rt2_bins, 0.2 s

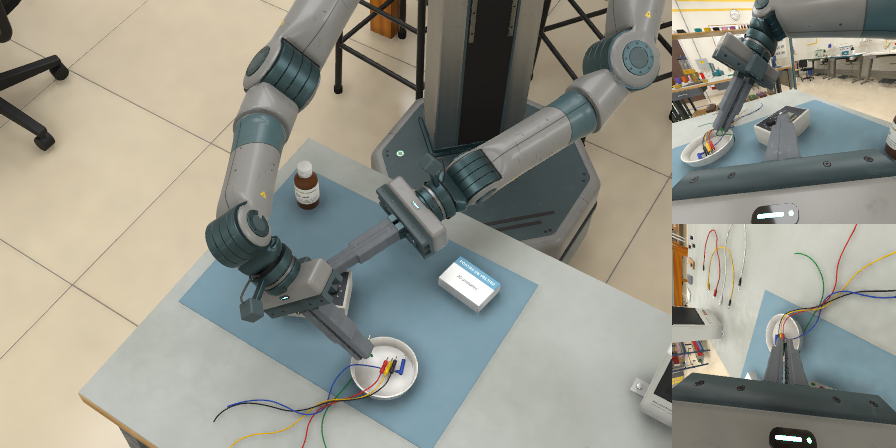R 800 -472 49, 39 55 -73, -35 -65 -68, 5. L 655 -480 58, 35 -92 -16, -93 -35 -1, 0. Camera 1449 -576 1254, -59 7 -81, 19 98 -5

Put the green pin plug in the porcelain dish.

0 128 128 128 128 128 128 254 128 128 128 128 128 128 255
